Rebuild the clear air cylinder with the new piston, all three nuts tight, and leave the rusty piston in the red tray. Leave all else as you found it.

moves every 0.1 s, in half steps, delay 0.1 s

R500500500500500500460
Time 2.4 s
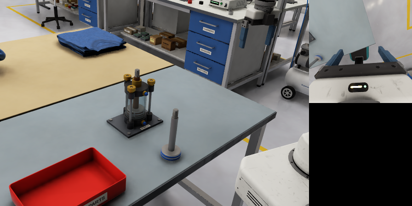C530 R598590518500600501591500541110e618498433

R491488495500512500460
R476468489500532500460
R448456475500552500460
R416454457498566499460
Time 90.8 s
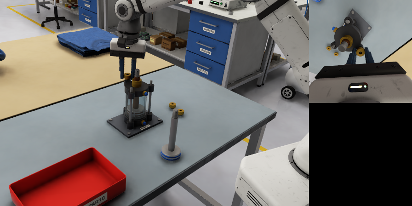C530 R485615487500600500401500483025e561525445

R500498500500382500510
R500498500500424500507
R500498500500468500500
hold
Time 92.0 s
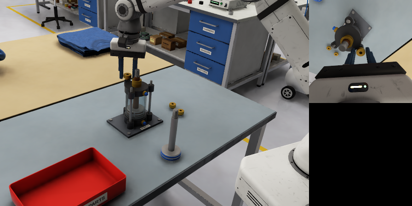C530 R485615487500600500404499527032e562525445

R500498500500626500500
R500498500500626500500
R500500500500626500500
R501500498500626500500
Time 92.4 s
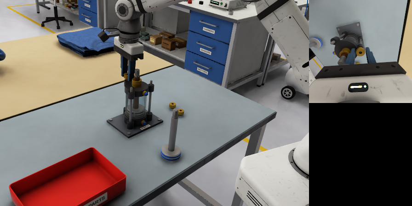C530 R485615487499600500461500592032e562524444

R501500498500626500500
R500498500500626500500
R500500500500626500500
R500500500500626500500
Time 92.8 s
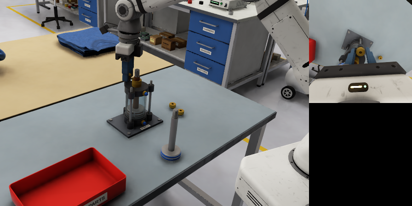C530 R485615487499600501548500588032e562524444

R500500500500626500500
R500500500500626500500
R500500500500618500468
R500498500500576500500
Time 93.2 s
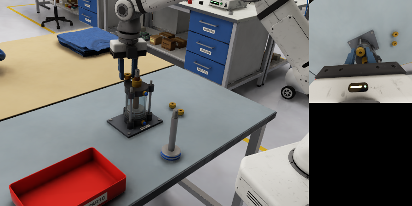C530 R485615487500600501599500517032e561525444

R500498500500530500500
hold
hold
hold
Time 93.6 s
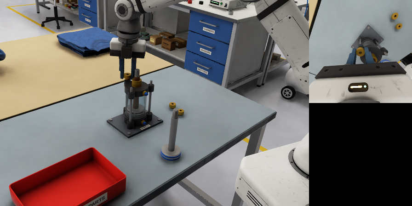C530 R485615487500600501600500494025e561525444

R500500500500492500500
R500500500500450500500
R500500500500404500500
R500498500500380500500
